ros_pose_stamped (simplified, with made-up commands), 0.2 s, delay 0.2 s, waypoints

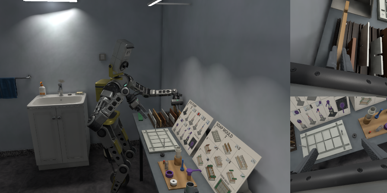R 342 -365 1079, 62 14 -77, 23 -97 0, 110. L 567 240 879, 23 -65 -72, -94 -33 0, 9. Base. Camera 572 -1724 1620, -16 94 -29, 99 17 0
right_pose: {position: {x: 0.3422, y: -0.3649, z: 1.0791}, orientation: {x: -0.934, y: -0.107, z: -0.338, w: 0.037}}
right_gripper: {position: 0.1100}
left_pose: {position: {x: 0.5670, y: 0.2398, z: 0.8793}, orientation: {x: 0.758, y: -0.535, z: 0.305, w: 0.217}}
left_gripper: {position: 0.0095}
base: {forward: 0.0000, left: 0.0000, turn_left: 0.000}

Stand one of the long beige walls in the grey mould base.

right_pose: {position: {x: 0.3419, y: -0.3650, z: 1.0797}, orientation: {x: -0.934, y: -0.106, z: -0.340, w: 0.037}}
left_pose: {position: {x: 0.5496, y: 0.2268, z: 0.9249}, orientation: {x: 0.757, y: -0.535, z: 0.306, w: 0.217}}
left_gripper: {position: 0.0000}
